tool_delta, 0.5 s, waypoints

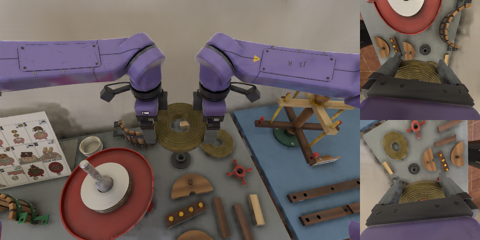R 78 398 295, 1 100 0, 0 0 -100, 94. L -77 398 296, -2 100 0, 0 0 100, 94. Base. Head 0 52. Camera 760, 0 79 62, 100 0 0

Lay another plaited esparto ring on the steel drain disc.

R496500499501498500500 L496499499500498499500 B501500511 E500499
